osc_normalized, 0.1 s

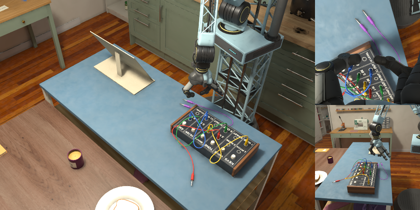R 480 238 144, 0 -8 -100, -96 28 -2, 29, tips 0 -27 158, 30 124 157, 0 25 160, -30 125 157. Base. Camera 1332 1197 1325, -38 -60 -70, -84 54 0

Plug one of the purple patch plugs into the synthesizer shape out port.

[0.000, -0.040, -0.036, -0.092, 0.036, 0.045, 0.62, 0.000, 0.000, 0.000, 0.000, 0.000, 0.000, 0.000, 0.000, 0.000, 0.000, 0.000, 0.000, 0.000, 0.000, 0.000]
